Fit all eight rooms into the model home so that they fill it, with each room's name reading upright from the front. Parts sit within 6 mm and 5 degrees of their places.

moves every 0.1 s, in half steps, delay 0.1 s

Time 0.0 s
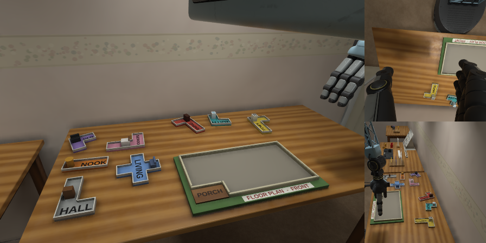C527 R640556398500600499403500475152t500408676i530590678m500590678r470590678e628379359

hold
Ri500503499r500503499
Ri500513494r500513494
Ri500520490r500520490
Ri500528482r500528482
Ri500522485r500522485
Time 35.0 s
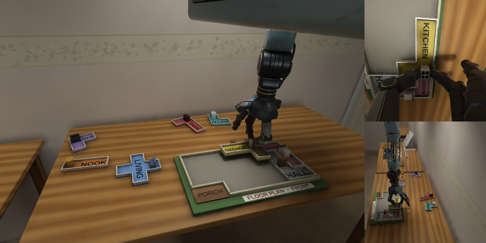C527 R572604409498600505478495597015t500479675i530595677m500518677r470595676e577420401

R499516501
R500516500
R500512500
R501508501
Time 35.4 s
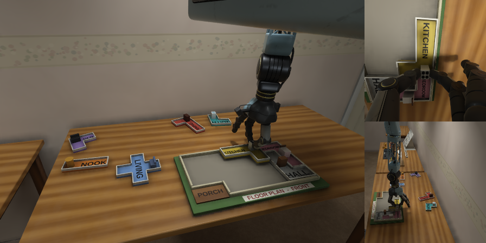C527 R572608410498600505478495597015t500479675i530595677m500518677r470595676e578423402

R504504504
R504502504
R504500504
hold
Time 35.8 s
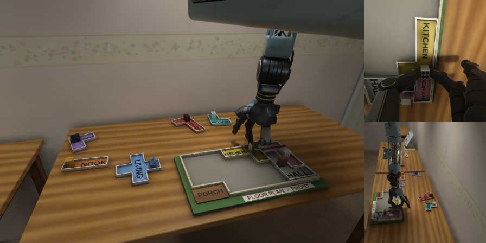C527 R573609410498600505478495597015t500479675i530595677m500518677r470595676e578425402

hold
hold
R500500503t500513495m500481493
R500502503t500501500m500499500
Rt500499500m500501500
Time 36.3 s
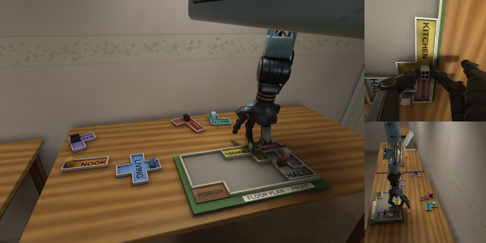C527 R573609410498600505478495597015t500479675i530595677m500518677r470595676e578425402

hold
Rt500500499m500500499
Rt500500499m500501499
Rt500496500i500502499m500505500r500502499
R500496500t500491500i500516492m500510501r500515492
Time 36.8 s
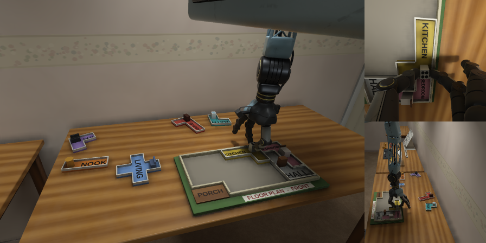C527 R573609411498600505478495597020t500476675i530595677m500520677r470595676e578425402

R500478500t500487500i500520488m500511501r500517491
R497454503500498500500t500490500i500521486r500517490
R481434523500488500500t500496501i500512491r500516489
R460428545500476500500i500510492r500513490
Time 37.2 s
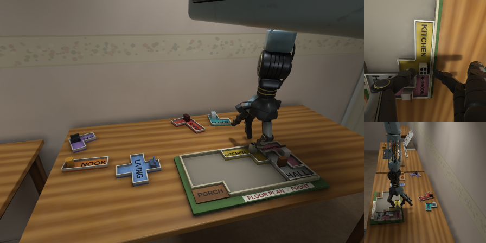C527 R572603411498600505477494597042t500465675i530612667m500530678r470612667e578421401

R437446571500460500500r500510492
R428470582499448499500t500501500m500501500
R425490584499438499500i500505496
R427496583500434500500r500501499
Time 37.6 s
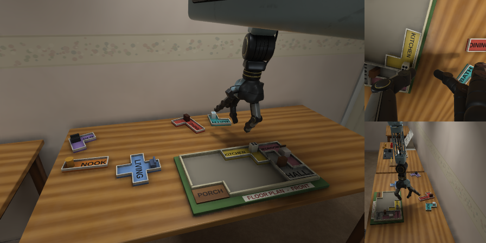C527 R560594425497600504449495586043t500465676i530618663m500532678r470624658e568412399

R431500579500432500500i500505496
R435500578501430501500i500505496
R434500576501430501500
R436500575501430501500e490532509
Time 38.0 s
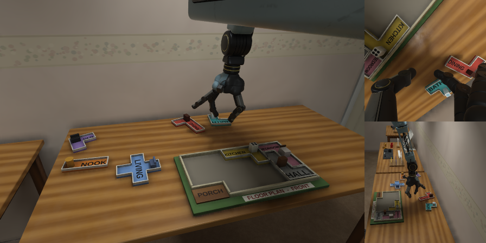C527 R547594441495600502415495553043t500465676i530623658m500532678r470624657e562416400

R434498576503430500500e491538511
R433500575503430500500i500502498e498546513
R433498578503430500500
R433500578500432500500
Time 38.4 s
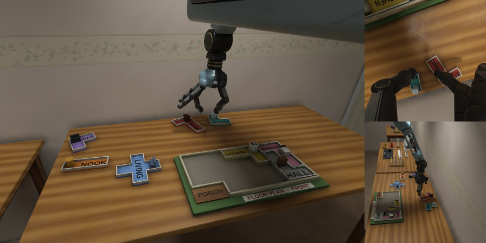C527 R533594456495600500400495506043t500465676i530623659m500532678r470624657e561424402

R428502582500436500500
R427508583501440501500i500503497
R434520576501452501500
R445530564501464501500
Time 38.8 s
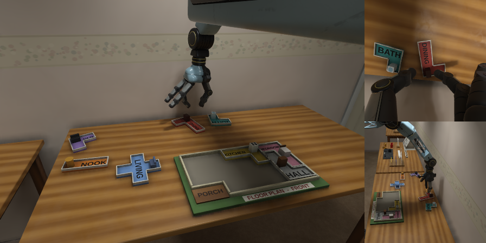C527 R519595472495600497408495462043t500465676i530623659m500532678r470624657e560438405

R461536541503478500500
R479536522503490500500
R493528507
R499518501
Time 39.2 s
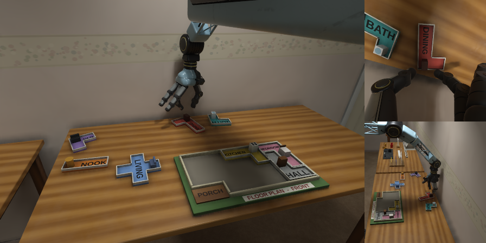C527 R512602480496600496414495450043t500465676i530622659m500532678r470624657e555454406

R501508501
R501504499
hold
hold
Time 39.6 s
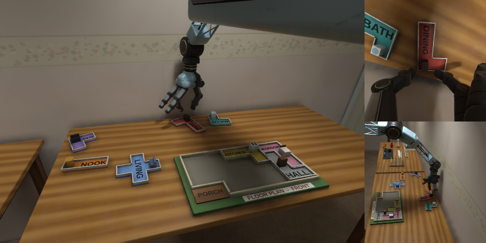C527 R512604480496600497413495450043t500465676i530622659m500532678r470624657e554457406

hold
R500518497t500504500i500502498m500497500
R499536496501502501500t500507500m500494500
R499546496t500510500m500491500
R500538500t500512500i500503497m500489500
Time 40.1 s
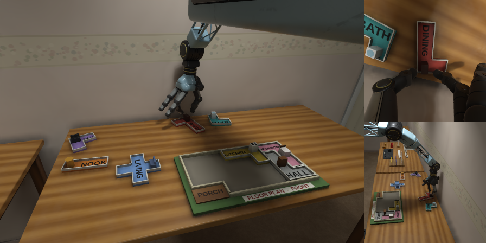C527 R512608479495600497413495451036t500469676i530622660m500529678r470624657e554460406

R500530500t500512500m500489500
R500520500t500504499i500503497m500495499r500499501
R501510501t500513495i500500499m500481493r500495504
Rt500522490i500497502m500467483r500493506
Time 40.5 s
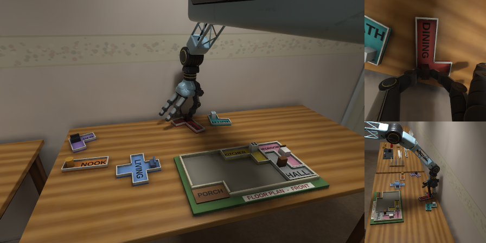C527 R512614480495600497413494451017t500479676i530621661m500520678r470624658e553465406

Rt500528486i500494505m500459476r500492506
Ri500494504r500492506
Rt500528486i500496503m500459476r500492506
Ri500496503r500492505
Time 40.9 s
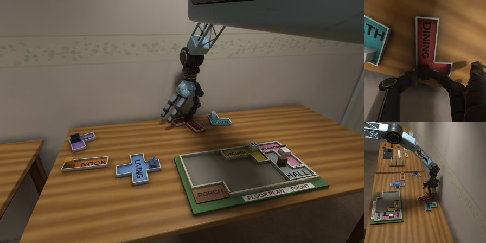C527 R512614480495600498413495451013t500481675i530612667m500517677r470615665e553466406

Ri500494504r500492505
R500498500i500497502r500492505
R500490500r500492505
R500480500i500499501r500492505
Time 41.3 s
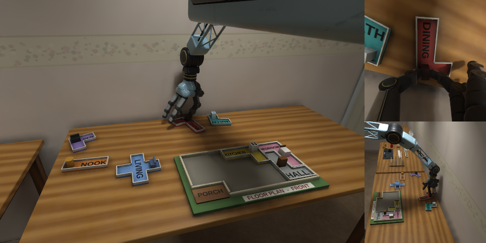C527 R512614480495600498413495451013t500481675i530607671m500517677r470606671e553466406

R500464500r500492504
R500458500
R500466500i500501499
Rr500497501
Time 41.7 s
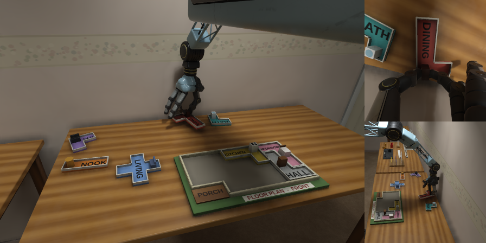C527 R512607480495600498413495451013t500481675i530606671m500517677r470597675e554460406

hold
Ri500497501
hold
R501484499i500495503
R502460496499502499500i500494503
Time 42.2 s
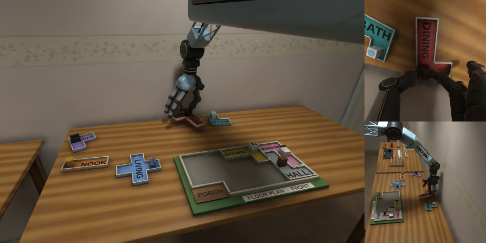C527 R512606480495600498413495451013t500481675i530604672m500517677r470594676e554458406

R514438479500508500500
R531434448500516500500
R552444423499526501500i500496502
R560466405497534500500
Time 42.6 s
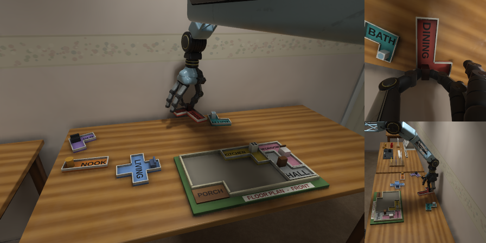C527 R515597475495600499411495456013t500481675i530599675m500517677r470594676e557444406

R567486398497544500500
R566498394497548500500
R567498398497552500500
R566500400497554500500
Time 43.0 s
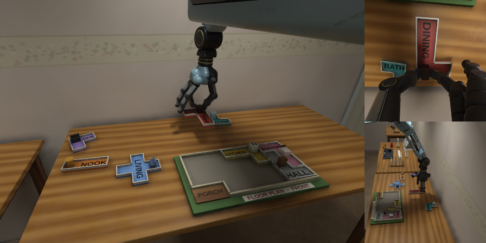C527 R528592456494600500402494482013t500481675i530596676m500517677r470594676e561425403

R563500402497556500500
R560500402499558501500
R561500404500558500500
R564500404499558499500
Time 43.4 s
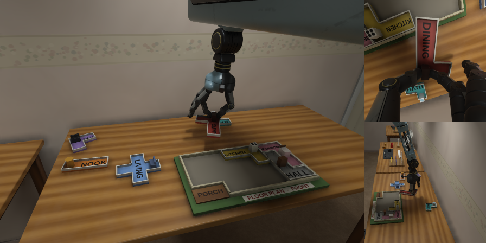C527 R540592436494600502402494521013t500481675i530596676m500517677r470594676e561414399

R563500405497558500500
R561500404497558500500
R563500402499558499500
R563500402499556499500
